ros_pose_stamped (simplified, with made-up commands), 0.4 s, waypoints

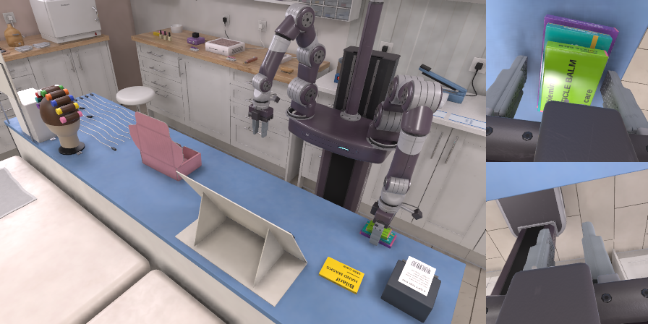R 255 -267 183, -1 0 -100, 0 -100 0, 34. L 326 317 17, 0 1 -100, -100 0 0, 84. Base. Camera 1254 423 860, -65 -51 -57, -62 78 2
right_pose: {position: {x: 0.2545, y: -0.2667, z: 0.1832}, orientation: {x: 1.000, y: 0.002, z: -0.006, w: 0.001}}
right_gripper: {position: 0.0339}
left_pose: {position: {x: 0.3260, y: 0.3169, z: 0.0172}, orientation: {x: -0.706, y: 0.709, z: 0.000, w: 0.004}}
left_gripper: {position: 0.0845}
base: {forward: 0.0000, left: 0.0000, turn_left: 0.000}

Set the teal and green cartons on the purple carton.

right_pose: {position: {x: 0.2548, y: -0.2668, z: 0.1830}, orientation: {x: 1.000, y: 0.003, z: -0.003, w: 0.006}}
left_pose: {position: {x: 0.3268, y: 0.3171, z: 0.0114}, orientation: {x: -0.706, y: 0.709, z: 0.000, w: 0.006}}
base: {forward: 0.0000, left: 0.0002, turn_left: 0.000}
